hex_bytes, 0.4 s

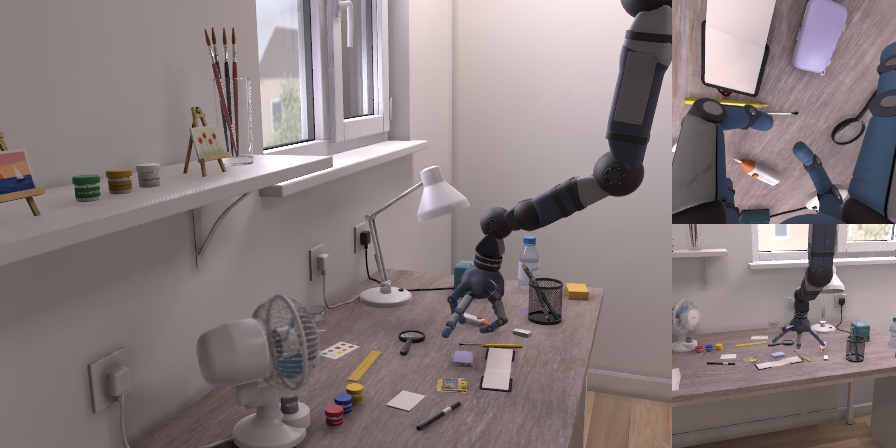R 293 557 1465, -19 98 8, -72 -20 66, 37, tips 0 -27 133, 114 0 129, 0 26 133, -115 0 129. Base. Camera 599, -1 20 98, 100 3 0

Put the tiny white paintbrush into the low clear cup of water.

7DA7C87E894A6C2FEDDA180084D8018008008008007B4805800800800800800800
